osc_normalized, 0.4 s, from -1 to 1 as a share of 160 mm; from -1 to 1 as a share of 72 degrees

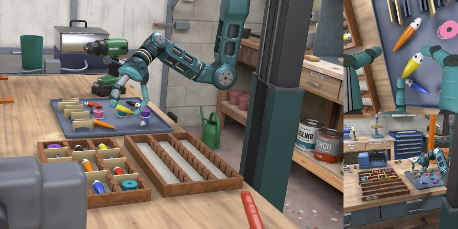R 444 129 75, 33 26 -91, -46 -80 -39, 84, tips 0 -49 152, 44 25 153, -44 25 152. Base. Camera 538 1486 490, -18 -94 -30, -98 16 8

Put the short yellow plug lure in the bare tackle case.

[-0.094, 0.086, 0.050, -0.213, -0.199, 0.344, 0.07, 0.000, 0.000, 0.000, -0.006, -0.009, 0.001, 0.000, 0.000, 0.000, 0.000, 0.000, 0.000]
